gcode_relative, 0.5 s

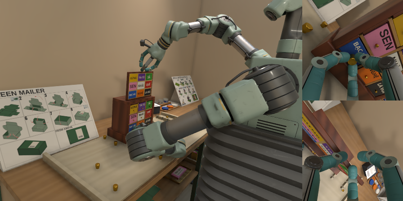R 614 -27 387, 65 0 -76, 38 -87 32, 22, tips 0 -19 146, 16 9 146, -17 10 147. L 567 60 74, 100 -1 0, 0 0 100, 11, tips 0 13 146, 12 -7 146, -12 -7 146. Base. Camera 15 739 456, 56 -80 -24, -80 -59 9

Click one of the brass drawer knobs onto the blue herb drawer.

T1 G91 G1 X0.0 Y0.0 Z0.0 A0.0 B0.0 C0.0 S29.9
T1 M100 (thumb) 0.0 1.3 -0.4
T2 G91 G1 X5.6 Y0.1 Z-0.1 A0.0 B0.0 C0.0 S0.0
